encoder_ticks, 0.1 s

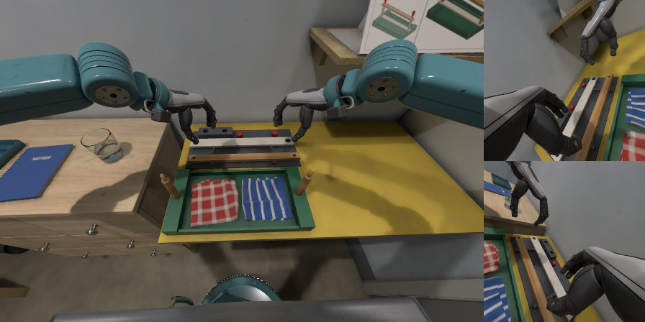R joints 104 55 -86 118 77 -55 38, 522 -138 180, 0 16 -99, 84 53 8, 53, tips 15 13 125, 21 80 125, 4 81 126. L joints 111 47 -93 117 74 -53 46, 523 91 180, 0 -16 -99, -83 55 -9, 53, tips 15 -13 124, 21 -81 125, 4 -81 125. Torso joints 211. Base. Head -2 52. Camera 185 -2 477, 62 -2 -79, -4 -100 0
3234,2678,1075,3392,2919,1417,2477,53,15,13,125,21,80,125,4,81,126,3306,2584,987,3376,2886,1447,2575,53,15,-13,124,21,-81,125,4,-81,125,211,0,0,2048,2025,2640

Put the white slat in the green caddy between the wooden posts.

3206,2613,1055,3334,2821,1404,2602,53,15,13,125,21,80,125,4,81,126,3283,2494,957,3300,2794,1435,2717,53,15,-13,125,21,-81,125,4,-81,125,209,0,0,2048,2025,2638
